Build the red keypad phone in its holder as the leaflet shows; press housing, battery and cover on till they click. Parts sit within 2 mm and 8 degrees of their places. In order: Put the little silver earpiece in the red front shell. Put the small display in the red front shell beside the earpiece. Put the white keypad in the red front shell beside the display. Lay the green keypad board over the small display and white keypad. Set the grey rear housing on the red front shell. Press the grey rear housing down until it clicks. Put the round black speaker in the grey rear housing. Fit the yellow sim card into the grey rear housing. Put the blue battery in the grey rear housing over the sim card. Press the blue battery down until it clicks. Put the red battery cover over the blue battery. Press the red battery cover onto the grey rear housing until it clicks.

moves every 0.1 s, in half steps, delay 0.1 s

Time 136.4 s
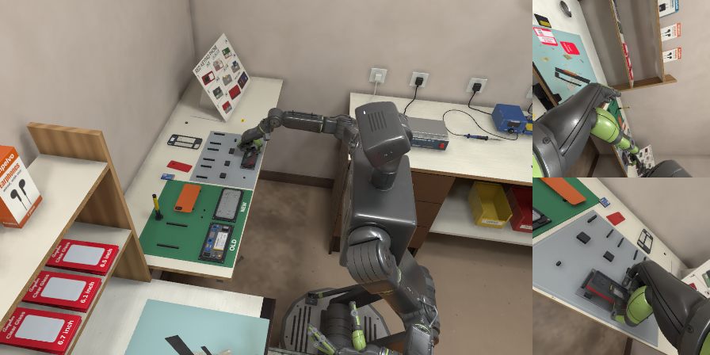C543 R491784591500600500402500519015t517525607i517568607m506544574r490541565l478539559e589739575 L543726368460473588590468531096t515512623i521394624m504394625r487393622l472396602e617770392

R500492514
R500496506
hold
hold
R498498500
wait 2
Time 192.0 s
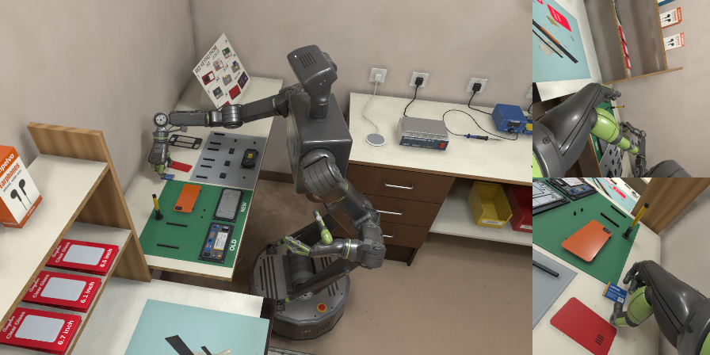C543 R403787562510599498481500402025t516519606i516574607m506544574r490540566l479539559e472743601 L531726440438473574578468554096t515512623i521394624m504394625r487393622l472396602e596771482

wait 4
R502498502
hold
hold
hold
R500504496
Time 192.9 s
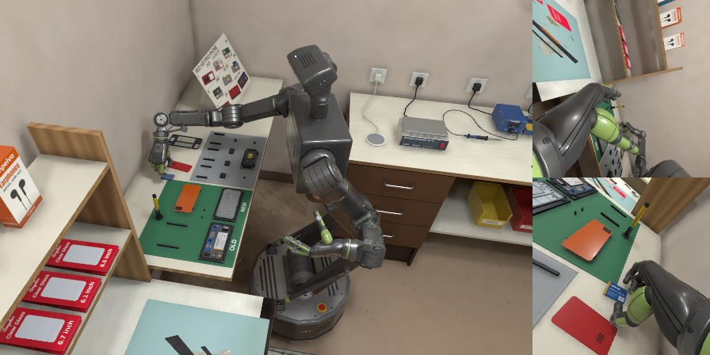C543 R404787562510599498481500402025t516519606i516574607m506544574r490540566l479539559e472743601 L531726440438473574578468554096t515512623i521394624m504394625r487393622l472396602e596771482

R498512492
R498522490
R498526494
R500524496
R502516498
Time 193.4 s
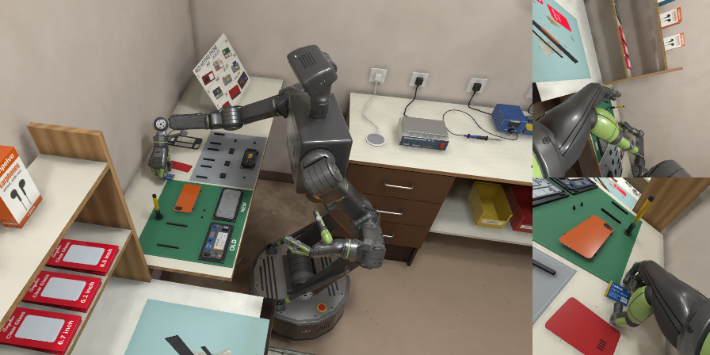C543 R403792560510599498481500402025t516519606i516574607m506544574r490540566l479539559e472744599 L531726440438473574578468554096t515512623i521394624m504394625r487393622l472396602e596771482

R502508500
hold
R502500500
hold
hold
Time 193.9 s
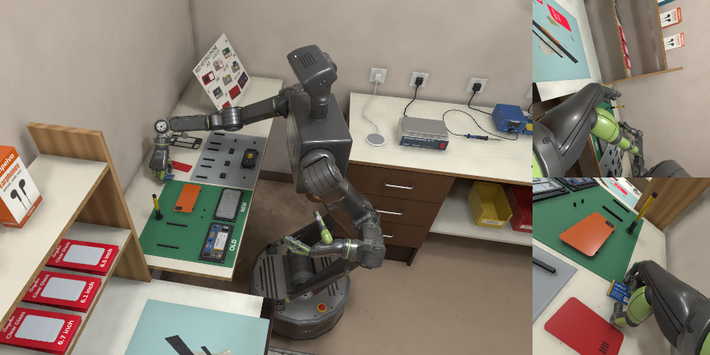C543 R403794560510599498481500402025t516519606i516574607m506544574r490540566l479539559e472745598 L531726440438473574578468554096t515512623i521394624m504394625r487393622l472396602e596771482

hold
Rt500504500i500495500
hold
Ri500495500
Ri500495500
Rt501503500i501495500
Rt500499500i500499500
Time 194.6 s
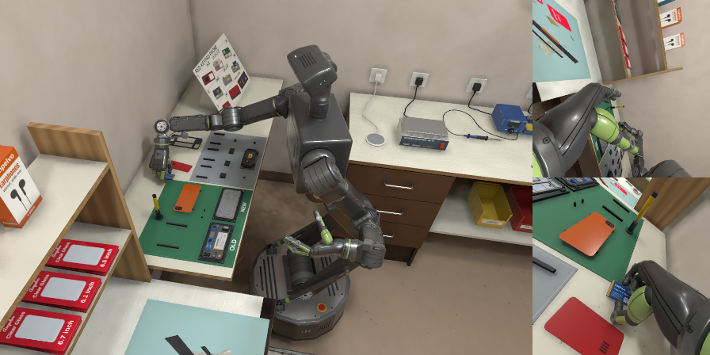C543 R403794560510599498481500402018t516523606i517569608m506544574r490540566l479539559e472745599 L531726440438473574578468554096t515512623i521394624m504394625r487393622l472396602e596771482

Rt500503499i500497498m500500498r500500499l500500499
R500500500t500506498i501495497m500500497r500500497l500500497
Rt500507498i501494497m500500497l501500497
Rt500508498i501491497m500500497r500500497
Rm500500497r500500497l501501498
Rm500500497l501500498
